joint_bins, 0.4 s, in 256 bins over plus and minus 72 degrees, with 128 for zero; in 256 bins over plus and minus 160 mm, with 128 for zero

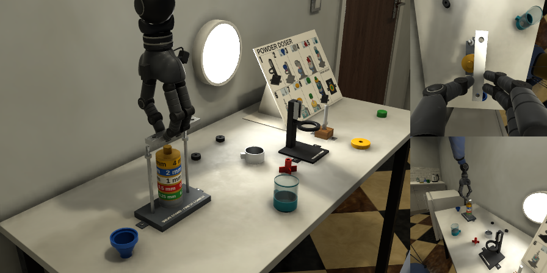R joints 121 13 -112 101 -71 26 -11, 723 49 231, 0 -3 -100, -99 -13 0, 17, tips 0 -21 176, 15 19 177, -15 19 177. Torso joints 620. Base. Camera -2 564 604, 69 -60 -41, -66 -75 -2

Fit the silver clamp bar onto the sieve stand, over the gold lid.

127 126 125 123 130 128 125 4 128 128 128 128 128 128 128 128 128 128 128 128 128
